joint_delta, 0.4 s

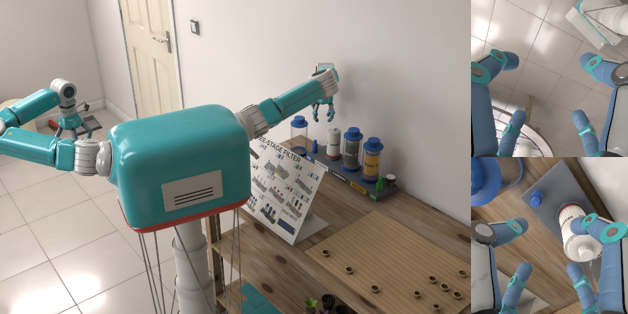R joints 49 99 -71 63 -68 75 -46, 336 -735 225, 1 0 -100, -95 -32 -1, 59, tips 0 -36 123, 36 0 123, 0 36 123, -36 0 123. L joints 76 79 -53 125 -73 98 -31, 355 294 346, 0 0 -100, -9 -100 0, 80, tips 0 46 123, 47 0 123, 0 -47 123, -46 0 123. Torso joints 581. Base. Camera -1408 338 1259, 80 -30 -52, -38 -92 -5

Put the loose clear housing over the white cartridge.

R600388516442411568756501t500500500i501500500m500501500r499500500 Lt500499500i500500500m500500500r500500500 B500500500
